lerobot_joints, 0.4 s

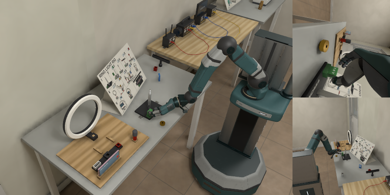R joints 44 40 122 -52 -64, 481 -433 55, 11 -85 -52, 99 5 13, 44, tips 15 17 124, 21 76 126, 4 77 125. Torso joints 519. Base. Camera 1453 189 1148, -62 -43 -65, -59 80 3
{"j1.pos": 43.5, "j2.pos": 40.3, "j3.pos": 121.7, "j4.pos": -52.4, "j5.pos": -63.7, "grip.pos": 46, "thumb_x.pos": 15.3, "thumb_y.pos": 17.0, "thumb_z.pos": 124.3, "index_x.pos": 21.1, "index_y.pos": 76.2, "index_z.pos": 125.6, "middle_x.pos": 4.4, "middle_y.pos": 76.6, "middle_z.pos": 124.9, "t1.pos": 519.1, "forward.pos": 0.0, "left.pos": 0.0, "turn_left.pos": 0.0}

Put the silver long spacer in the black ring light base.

{"j1.pos": 40.7, "j2.pos": 32.1, "j3.pos": 129.3, "j4.pos": -51.8, "j5.pos": -63.8, "grip.pos": 47, "thumb_x.pos": 15.2, "thumb_y.pos": 16.6, "thumb_z.pos": 124.2, "index_x.pos": 21.2, "index_y.pos": 76.1, "index_z.pos": 125.6, "middle_x.pos": 4.4, "middle_y.pos": 76.3, "middle_z.pos": 125.0, "t1.pos": 519.1, "forward.pos": 0.0, "left.pos": 0.0, "turn_left.pos": 0.0}
